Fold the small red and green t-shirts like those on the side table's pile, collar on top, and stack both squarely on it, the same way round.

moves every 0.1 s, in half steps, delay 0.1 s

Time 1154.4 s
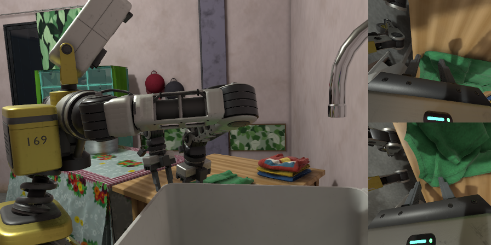C508 R502597487490597520576494565045e528516412 L479597513515598490576495565046e425530573

R500518500 L501518498
R500516500 L500516500e504500498
R500514500 L500514500
R500512500 L500512500
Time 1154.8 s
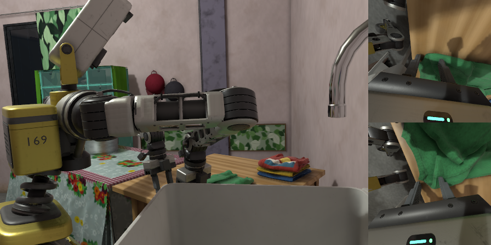C508 R502600487490597520576494565045e528518413 L479601513515598490576495565046e425531572

R500508500
hold
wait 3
R499502502 L500502500
R499504502
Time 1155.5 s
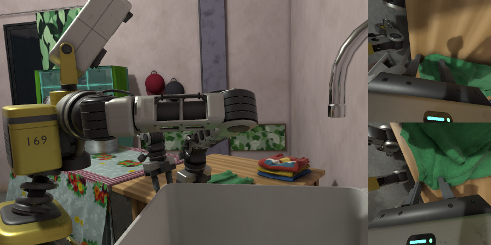C508 R502602487490597520576494565045e528519413 L479602512515598490576495565046e425532572

R499506502 L500504500
R500506500
R500506500
L501502498
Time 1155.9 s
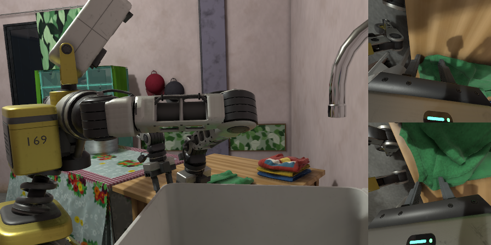C508 R502603487490597520576494565044e528519414 L479602512515598490576495565046e425532572

R498504499499500502503
R498506499499500502503 L500504500
R500506500
hold
